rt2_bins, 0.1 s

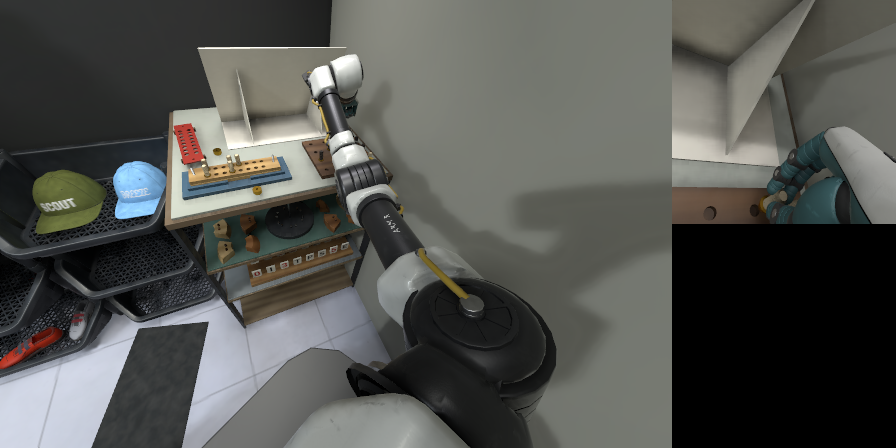R 612 -636 79, 4 -4 -100, 61 -79 5, 3, tips 15 37 124, 24 56 125, 7 55 125, -10 40 60, -21 39 54. Base. Head -46 45. Camera 110 -64 456, 40 -51 -76, -71 -70 9

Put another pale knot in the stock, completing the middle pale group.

0 129 134 141 128 128 132 255 128 128 129 128 128 128 128 128 128 128 129 127 128 128 128 128 128 128 128 128
